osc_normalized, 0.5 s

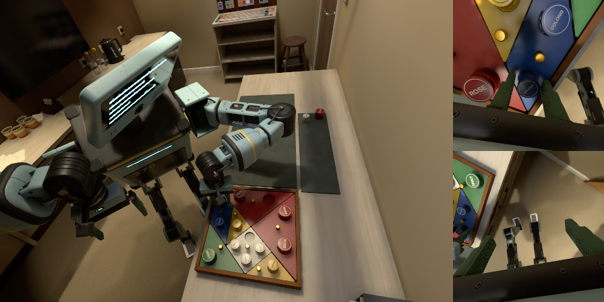R 413 -128 274, 0 0 -100, 0 -100 0, 110. L 369 154 54, 0 0 -100, -46 -89 0, 41. Base. Camera 829 62 767, -67 23 -70, 48 86 -17

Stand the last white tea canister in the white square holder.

[0.000, 0.000, 0.000, 0.000, 0.000, 0.000, -1.00, 0.071, 0.354, 0.306, 0.000, 0.000, 0.000, 0.15, 0.000, 0.000, 0.000]
